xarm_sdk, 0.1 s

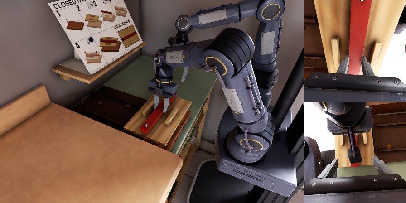R 430 49 215, 1 43 -90, 100 -2 0, 95. L 427 171 123, -1 15 -99, -100 3 1, 33. Base. Camera 161 797 680, 35 -71 -61, -89 -45 1
right.set_servo_cartesian([430.3, 48.8, 215.3, 179.9, -25.6, 89.0])
right.set_gripper_position(734)
left.set_servo_cartesian([426.6, 170.7, 123.1, 179.5, 8.4, -91.5])
left.set_gripper_position(257)
base.move(0.0, 0.0, 0.0)

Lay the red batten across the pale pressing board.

right.set_servo_cartesian([430.3, 48.8, 215.3, 179.9, -25.7, 89.0])
left.set_servo_cartesian([426.4, 170.4, 120.4, 179.4, 8.4, -91.5])
left.set_gripper_position(180)
